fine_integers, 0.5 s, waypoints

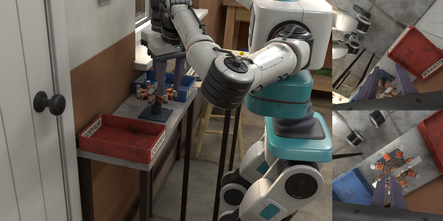R 438 -23 139, 0 1 -100, 74 68 0, 12. L 369 200 192, 9 -23 -97, 79 61 -8, 42. Base. Camera 211 1196 619, 14 -88 -44, -98 -18 4
43819,-2308,13890,-12609,-28741,-65,1190,36874,20026,19221,12797,26560,-2604,4167,0,0,0

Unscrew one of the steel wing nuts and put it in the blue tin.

42462,-9836,14467,-19130,-24854,-63,9,36867,20008,19204,12804,26562,-2610,4167,-24,2,0
